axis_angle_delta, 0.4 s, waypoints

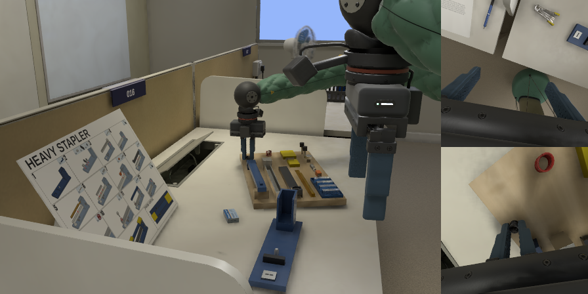R 809 -518 40, -2 0 -100, -99 13 2, 15. L 589 370 310, 0 0 -100, 0 -100 0, 110. Camera 678 847 500, 16 -94 -30, -99 -16 0

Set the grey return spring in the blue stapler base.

right position: -0.9 4.4 4.8; rotation: -0.98 -0.21 0.02 0.6; gripper: 0.8
left position: 0.0 0.0 0.0; rotation: -0.43 -0.90 -0.05 0.1
